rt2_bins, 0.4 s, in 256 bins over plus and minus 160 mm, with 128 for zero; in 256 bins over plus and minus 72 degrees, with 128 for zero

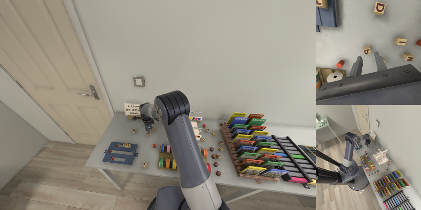R 500 285 61, 0 0 -100, 92 39 0, 35. Base. Camera 25 163 730, 76 7 -65, 10 -100 0

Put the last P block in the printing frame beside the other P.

0 127 130 104 128 128 128 175 128 128 128
